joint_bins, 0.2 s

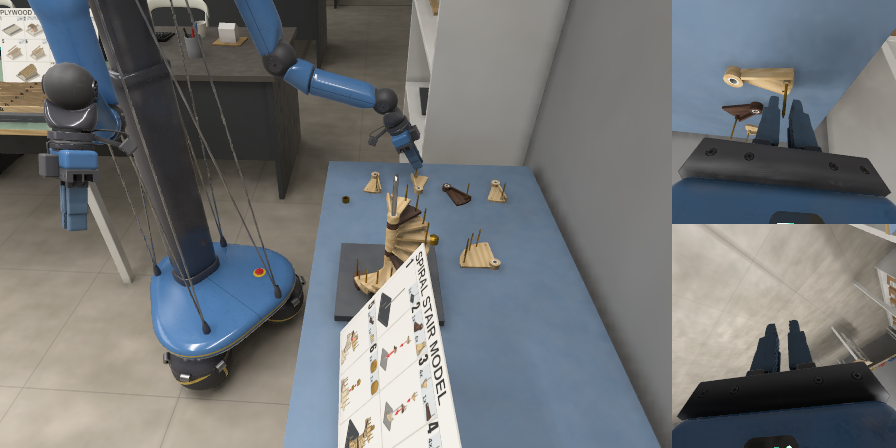R joints 26 -2 133 -16 -105 60, 396 -441 1059, 25 -43 -87, 96 -1 28, 16. L joints 29 12 66 0 -48 -1, 539 469 789, 44 24 -87, -48 88 0, 16. Torso joints 770. Base. Camera 1129 -614 1544, -50 59 -64, 77 64 -2

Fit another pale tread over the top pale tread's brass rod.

129 128 128 128 128 128 43 128 133 116 128 136 128 43 128 128 128 128
